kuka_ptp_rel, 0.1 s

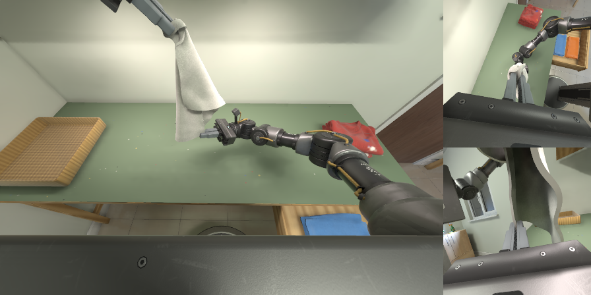R joints 60 17 -92 71 10 64 -110, 491 74 955, -39 88 28, 91 40 0, 3. L joints 132 38 -88 102 -63 36 -90, 498 110 1285, 21 -60 -77, -98 -9 -19, 7. Torso joints 697. Base. Head 0 54. Camera 123 0 1383, 58 0 -81, 0 -100 0

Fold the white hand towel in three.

R: GRIP(0.0)
